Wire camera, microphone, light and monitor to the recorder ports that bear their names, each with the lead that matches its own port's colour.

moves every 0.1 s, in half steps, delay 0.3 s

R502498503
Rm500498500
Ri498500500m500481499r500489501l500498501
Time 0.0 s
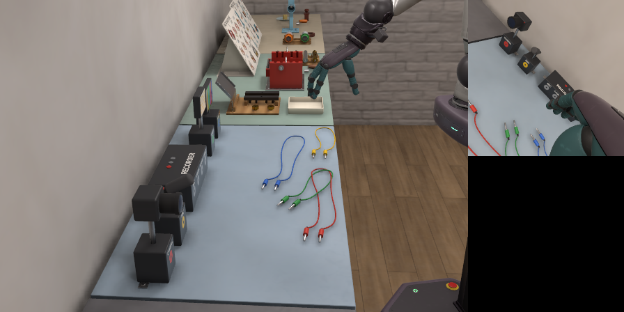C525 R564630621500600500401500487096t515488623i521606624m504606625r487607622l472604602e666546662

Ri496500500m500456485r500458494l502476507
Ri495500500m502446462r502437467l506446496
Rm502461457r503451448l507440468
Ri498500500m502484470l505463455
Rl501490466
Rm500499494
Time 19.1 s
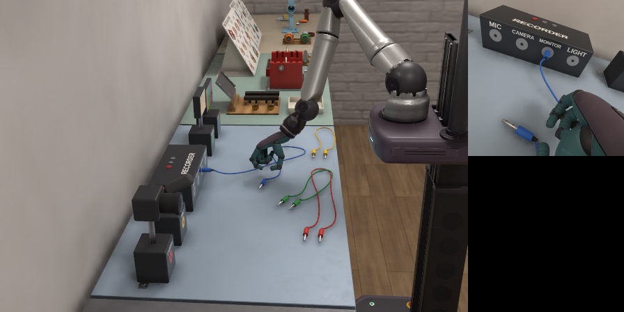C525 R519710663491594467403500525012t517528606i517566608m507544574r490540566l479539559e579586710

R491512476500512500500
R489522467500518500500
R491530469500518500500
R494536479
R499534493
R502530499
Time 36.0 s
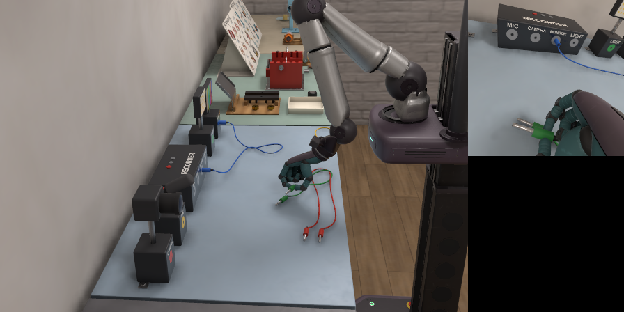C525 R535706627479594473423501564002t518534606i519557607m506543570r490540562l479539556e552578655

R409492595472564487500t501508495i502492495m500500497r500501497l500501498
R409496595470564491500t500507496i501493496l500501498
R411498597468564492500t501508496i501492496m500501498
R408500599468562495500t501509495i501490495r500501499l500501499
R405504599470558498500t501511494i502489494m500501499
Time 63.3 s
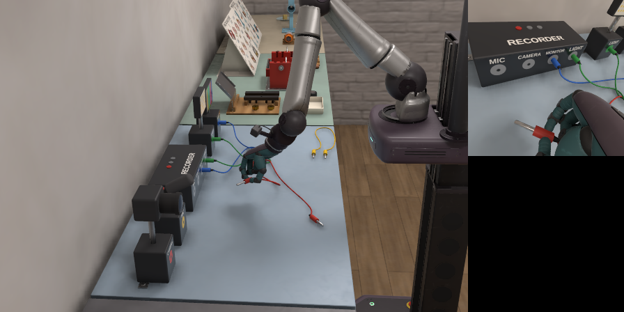C525 R503701627477593472446511583002t518535605i518557607m507545562r490543556l478542551e555574659

R440506540494568499500
R431514545494558499500
R425524544494546499500t501508496i502490495
R441530535497528500500t501507497i502491495
R461530518i502492496
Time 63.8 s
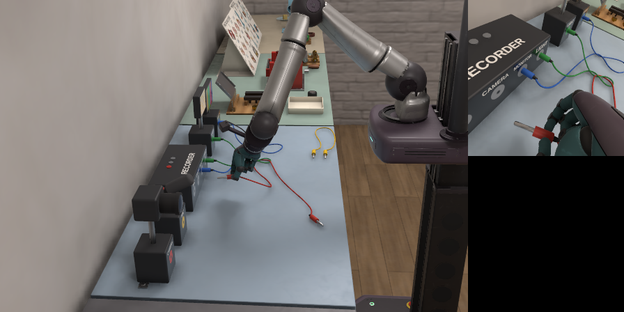C525 R490702635466593483495516599002t518534606i518558608m507545562r490543556l478542551e550581657

R482520507t501508496i502491495
Rt501507497i501492496
hold
hold
R499498506i501492495
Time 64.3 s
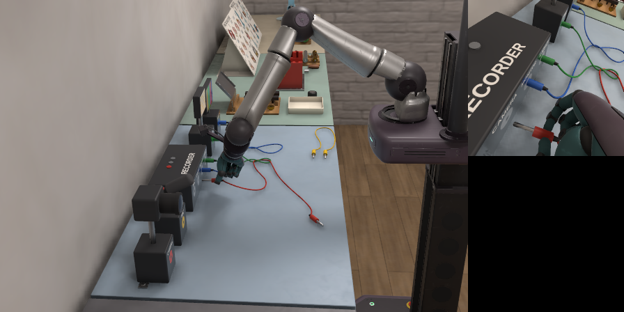C525 R480708641464593488511517598002t518534606i519557608m507545562r490543556l478542551e543591658

R496500508
R492500509
R488500507
R487498506
R486498501
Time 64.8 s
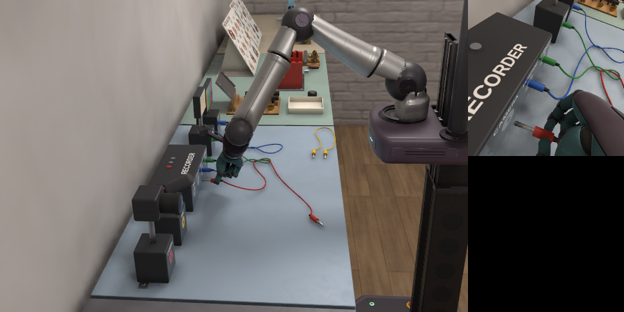C525 R479708641464593488511517598002t518534606i518557608m507545562r490543556l478542551e543591658

R483496501
R482496499
R478498502
R481498502
R484498502i502491495
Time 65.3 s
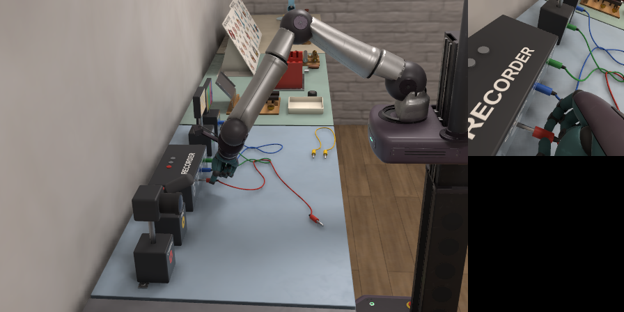C525 R475708642464593488511517598002t518534606i518557608m507545562r490543556l478542551e542593658

Rt502509496i502490494
Rt502511495i502488493
Rt502512494i503487492
Rt502514493i503486491
Rt502511495i502489494
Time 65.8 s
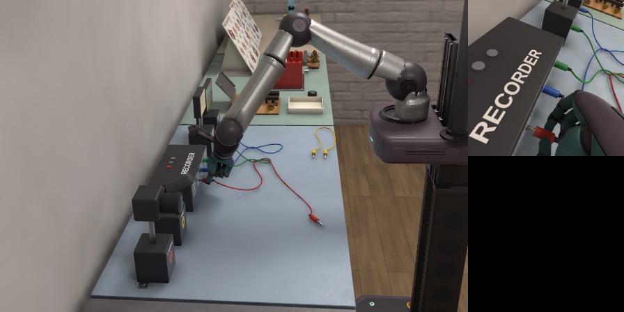C525 R473708642464593488511517598002t517534606i518557608m507545562r490543556l478542551e541595658

R500498503t501504498i501496498
R502498503t500499500i500501500
R504498502t500497500i500502500
R507498502
R516498500
R524498499
R527498496
R525498496
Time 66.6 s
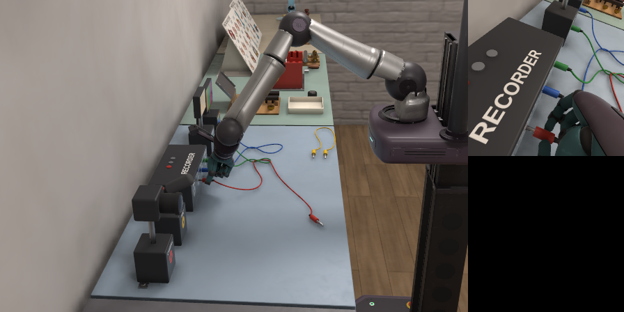C525 R473708642464593488511517598006t517532606i518559608m507545562r490543556l478542551e542595658

Rt500502500i499502500m500500501r500499501l500500501
Rt500501500m500499505r500498504l501498503
Rt500501501m500498507l501497504
Rm500498508r500499506l500499503
Rm499500506r500499505l500500502
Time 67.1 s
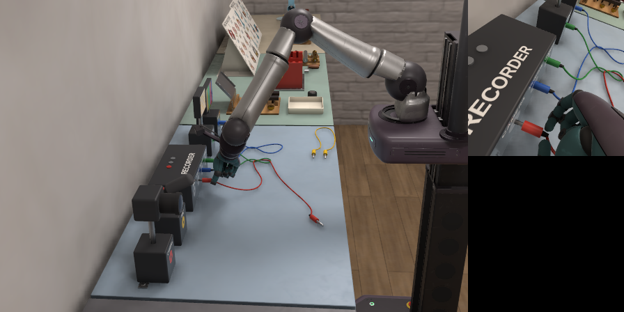C525 R477707641464593488511517598006t517532606i518560608m507545563r490542556l478542551e543592658

Rm499500504r500500504l500500502
Rt500505500i500495500m500500503r500500504l501499504
R504498502m500500502l501499504
Ri500495500
R502498503i501495500
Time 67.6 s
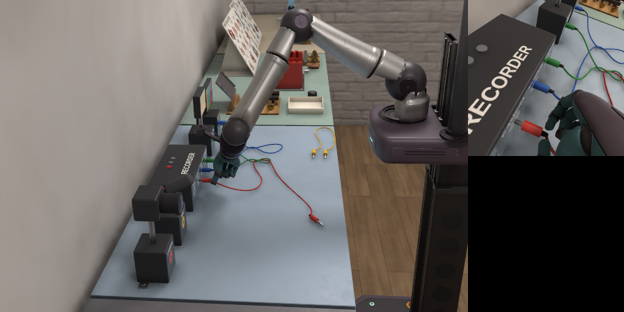C525 R477707641464593488511517598005t517533607i518562608m506543573r490541564l478540556e543592658

R500500503i500500499
R498500504t501501498i501497498
R497500502t502507495i502491495m500500498r500500497l500500498
Rt502513492i503486492m500500497
R497498502t502515491i502485491m500500497r500500497l501500497
R491496502m500500497r500500497
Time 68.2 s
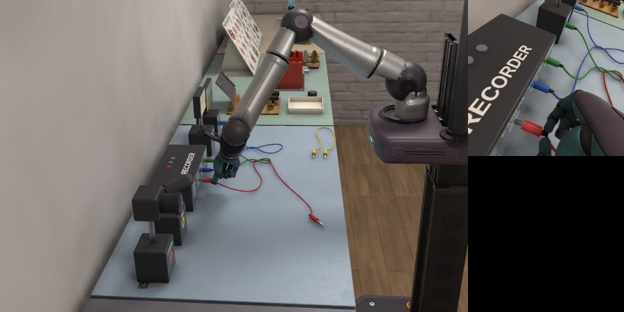C525 R477708641464593488511517598000t517535606i519557608m506543574r490541566l479539560e543592658

R487496503m500500497r500500497l501501497
R478496502m500500497r500500497
R473494501m500500497r500500497l500500498
R466492502m500500497l500500498
R465492505m500500497r500501497l500500498
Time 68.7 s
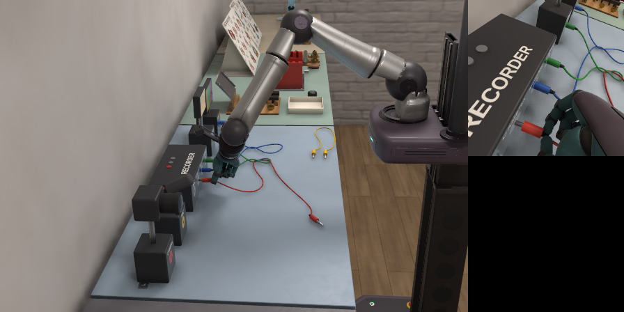C525 R477708641465593488512517598000t516537605i520553606m506543569r490541561l479540555e542593658

R468492502m500500497l500501498
R470490504i502487493m500501498
R468490502m500501498r499501499l500501499
Rm500501499r499501499l500501499
R470492504
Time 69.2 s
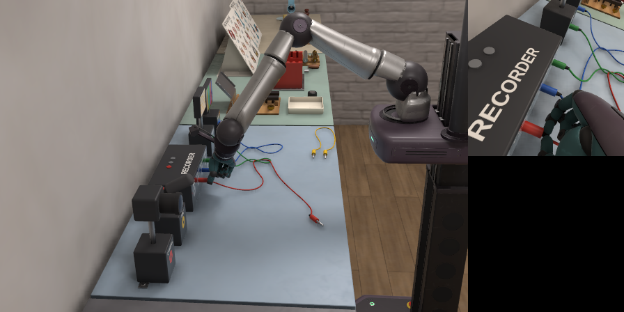C525 R474708641465593488512517598000t516538605i520553606m506543564r490541557l479540552e541595658

Rr500501499
hold
R473492504
R487494503t503508496i502493496m500500502r500500502l500499501
R501494502t502498500i500504500m500500504r500499504l501498505
R504494502t501492503i498511501m500499509r500499506
R504492502t501491501i497512501m500499509r500499504l500499504
R514486502t501492501i497511502m500500506
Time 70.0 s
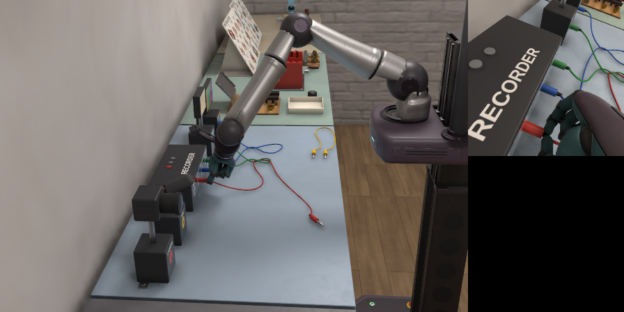C525 R474708641464593488512517598000t516538605i520553606m506545563r490543556l478541551e541595658

R530478496500498500500t500497500i499504501r500500502l500500502
R559470484500490500500i499500500m500500501r500500502
R582470471503478500500t500501500i500498500r500500502l501500502
R591476461503458500500r500500502
R590486459504444499500l500500502
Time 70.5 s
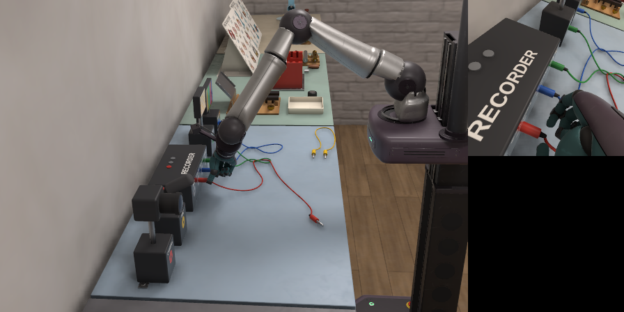C525 R475706641464592488511517598014t518527607i517567608m506544574r490541562l478539557e543592658

R578494463506434501500r500499501l500500501
R569496468506432501500r500499501
R562496471506430501500e527468509
R559496471504430502500
R559496471504430502500
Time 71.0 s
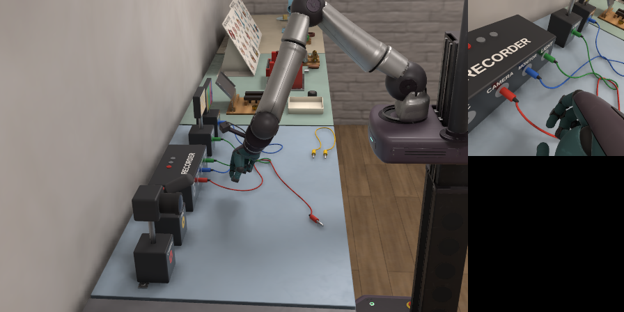C525 R493702633469593480480514597012t518528607i517566608m506544574r490541565l478539560e551580657

R559498471504430505500
R559496471504432505500
R559498471504432505500
R558498470504432505500e513498546
R558500470501430504500e511506553
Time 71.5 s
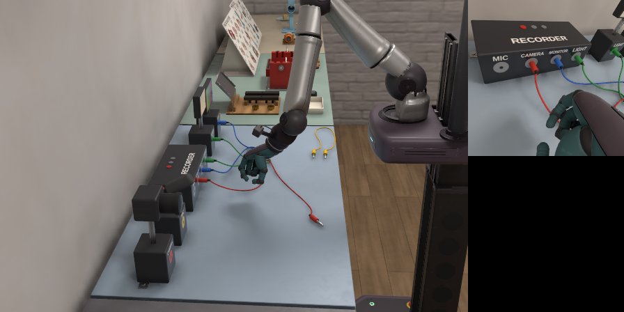C525 R506701626481593470433510574012t518528607i517566608m506544574r490540566l479539560e556573659

R558502470501430504500e509510559
R558502470501430504500
R558506470499430506500
R556508471499430506500
R559512468498430507500
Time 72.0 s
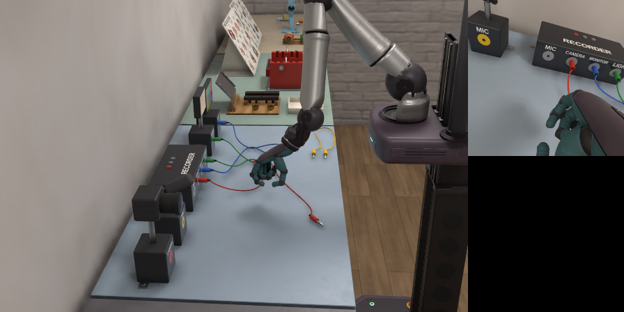C525 R519701619495594466405506530012t518528607i517566608m506544574r490540566l479539560e559573668

R562516466498432507500
R573526460498438507500
R576534457498448504500
R567532462498464501500
R549524471498480501500
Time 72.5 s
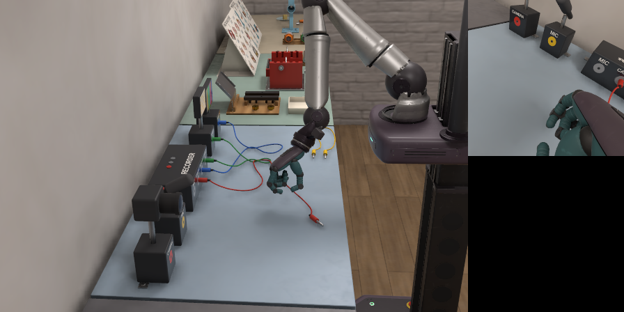C525 R532704612509594467402502478012t518528607i517566608m506544574r490540566l479539560e559579681

R527512486
hold
R506500501
hold
hold
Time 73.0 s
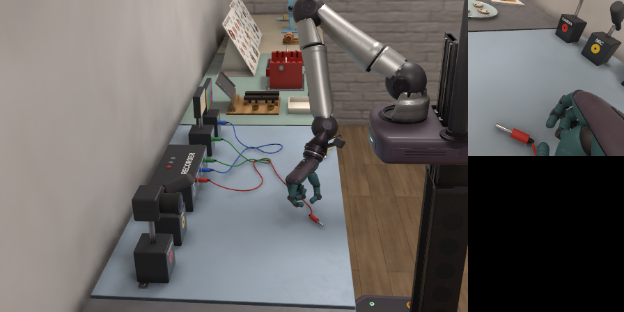C525 R545710605515594470411500454012t518528607i517566608m506544574r490540566l479539560e553588683

R509504485
R515512470
R518528465502502499500
R515542470
R510542484
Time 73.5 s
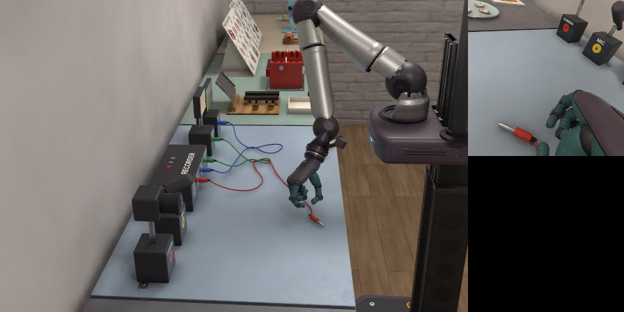C525 R546710605515594470411499454012t518528607i517566608m506544574r490540566l479539560e553589683

R508536494
R503520500
hold
hold
hold
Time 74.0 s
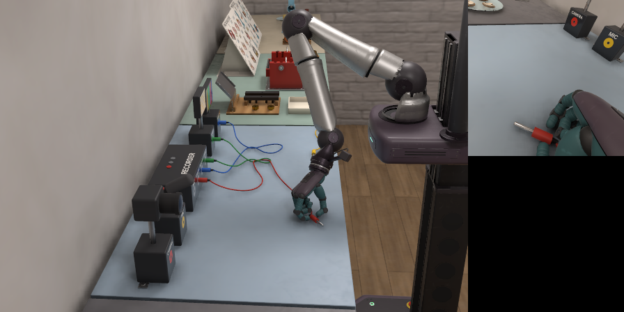C525 R548718599516594470411500454012t518528607i517566608m506544574r490540566l479539560e545597675

R503502500t500505500i501495500
hold
R503502498i500495500e498510507
Ri500495500e498510507
Ri500495500
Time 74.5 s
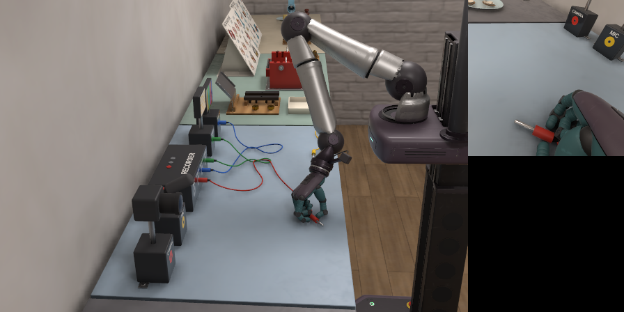C525 R548718599515594470411500454008t518530606i518563608m506544574r490540566l479539560e544598675

R504500499t499499500i500500501
R504486499t500504497i501496497m500500499r500500499l500500499
R502470493t501511494i502490494m500500497r500500497l501500497
R485450468500502500500t501513494i502488493
R467442437500506500500t501507497i501493496m500500497r500500497l501501497
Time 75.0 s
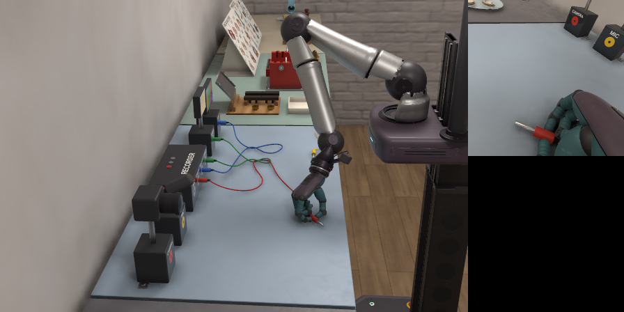C525 R548718599515594470411500454004t518532606i518559608m506543574r490540566l479539560e544599676

R447454401500518500500t501504499i501496498m500500497r500500497
R437472376498532501500m500500497r500500497l500500498
R432488363498542501500m500500497r500500497l500500498
R433494364498546501500t500506497i501493497m500500497l500500498
R440496379500544500500t501507496i502492496m500500497r500501497l500501498e504508364
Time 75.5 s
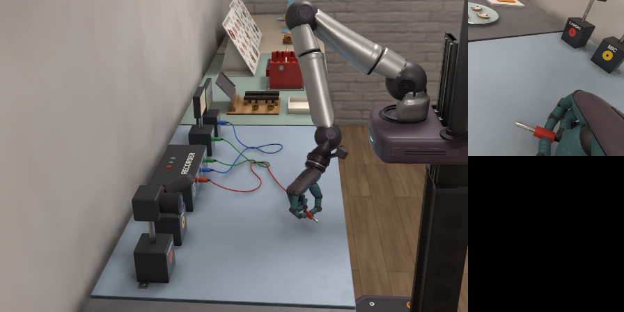C525 R542709587514594469408501460002t518534605i519558607m506544569r490540561l479540555e546588665

R449496397500540500500t501509495i502490495m500500497l500501498
R458496418500534500500t502510494i502489493m500500497
R466496432501528502500t502512493i502487492m500501498r499501499l500501499
R471496441501522502500t502513493l500501499
R475498446501520502500t501508496i502491495m500501499r500501499
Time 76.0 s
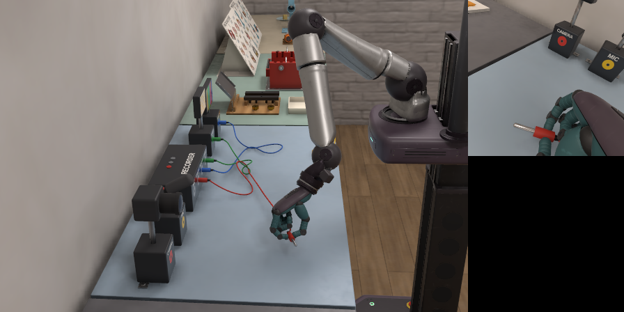C525 R528708559504594466400501491001t518535605i520558607m506544565r490541557l478541552e546588634

R473498447500516500500t501503498i501495498m500501499r500501499l500501499
R473498447498514501500
R472496446498510501500r500501499
R473496447
R472496446500504500500
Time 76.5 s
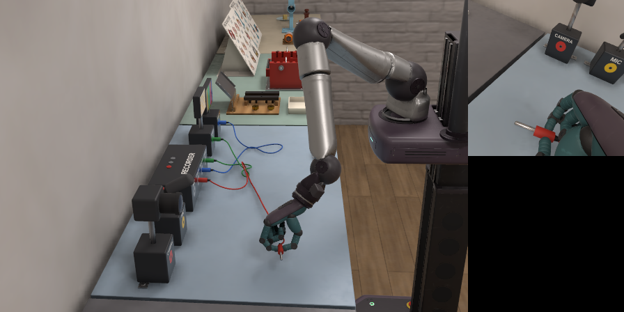C525 R521708546498594466400500507002t518535605i518558607m506545562r490542556l478542551e548591620

R472496446
R472498446
R472496446
R473498447
R473496447
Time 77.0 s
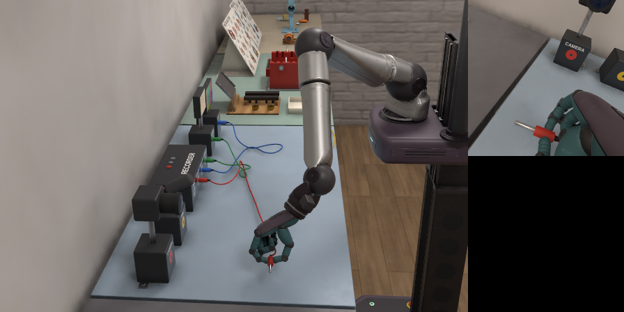C525 R514708534497594466401500511002t519535605i518558607m506545562r490543555l478542550e549596613

R475496453
R482496461
R490498477
hold
hold
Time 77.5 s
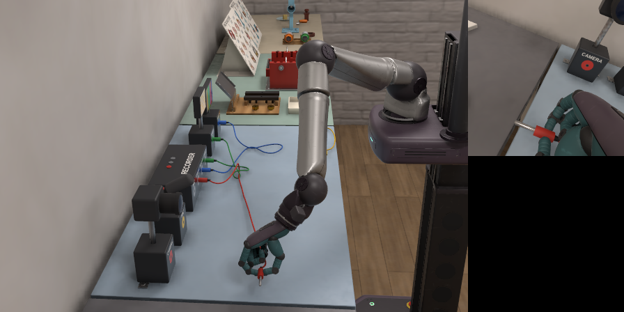C525 R508708522497594466401501511002t519535605i518558607m506545562r490543555l478542550e549602606

R501498502
hold
Rt500503499i501494497
hold
hold
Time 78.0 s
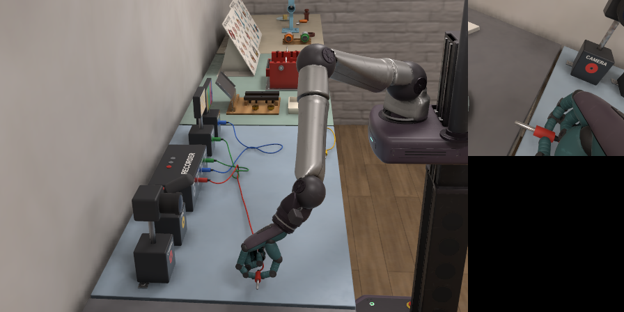C525 R507708520496594466401500511002t519535605i518558607m506545562r490543555l478542550e549604605

hold
R491496507t500506498i501492496
R477492516500504500500
R458490528499520496500
R451488534498536491500
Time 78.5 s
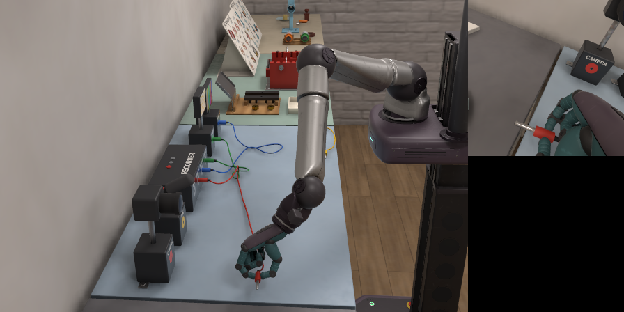C525 R507708520496594466401500511003t518534605i518558607m506545562r490543555l478542550e549604605

R451488534495552484500
R457488529491558476500
R464490526485560471500
R467492523482560468500
R467492523478558469500
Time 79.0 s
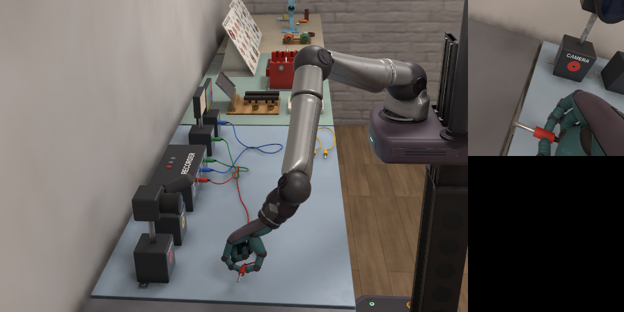C525 R497706525495594466406507533003t518534606i518557607m506545562r490543555l478542550e547606607

R467492523476558470500
R469492522473558473500
R469492522470558475500
R469492522467558478500t501507497i501493497
R467492523465558482500
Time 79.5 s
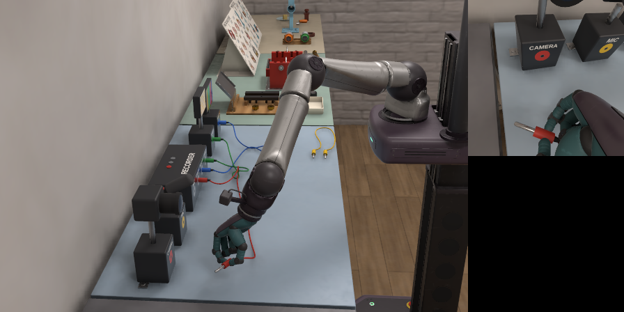C525 R489704530498588453434534567003t518534606i518557607m506545562r490543555l478542550e544612610

R469494522465558485500
R469496522464556487500
R466496522461556490500
R463498521459556494500
R459506525462552497500
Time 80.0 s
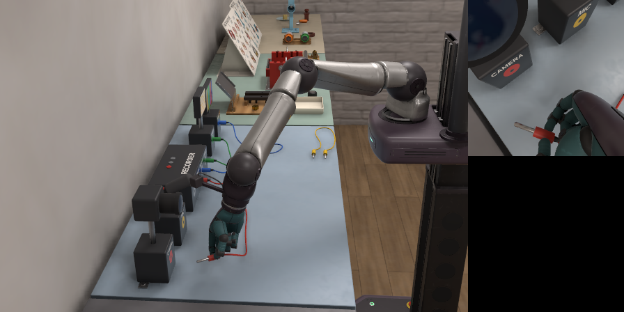C525 R481703533486575435474560576003t518534606i518557607m506545562r490543555l478542550e540616617

R457512524467544501500
R461520518478530502500
R472524512488516502500
R485520507
hold
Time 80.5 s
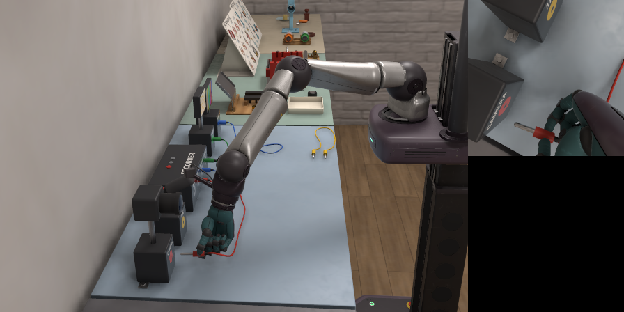C525 R471704538461557427504580560003t518534606i518557607m506545562r490543555l478542550e537617625

hold
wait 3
R500498503
R498500504t502508496
R494500505
R489498506
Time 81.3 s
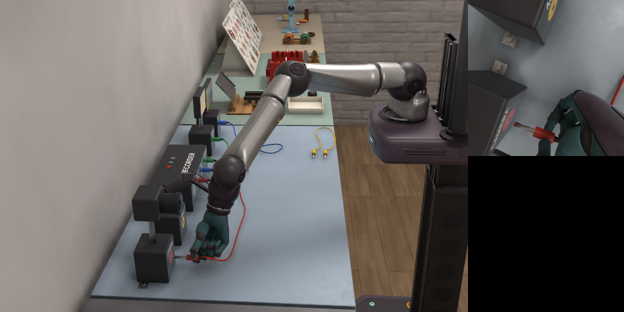C525 R468707538458554428506582558003t518534606i518557607m506545562r490543555l478542550e536621626

R485496504
R486496501
R483496501500502500500
R483496501
R481496502
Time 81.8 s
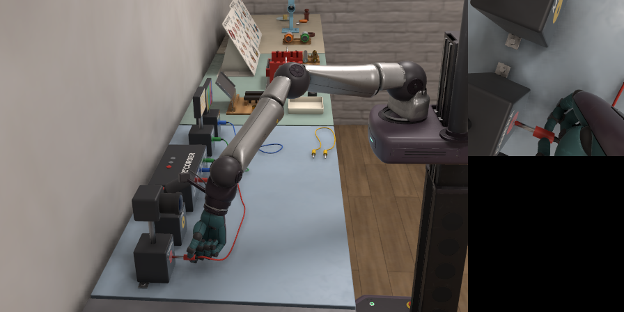C525 R466707539458554427506582557003t519534606i518557607m506545562r490543555l478542550e536622626

R481496502
R484496505498500501500t502509496i502491496
Rt502511495i502490495
Rt502512494i502488493
Rt502513493i502487492
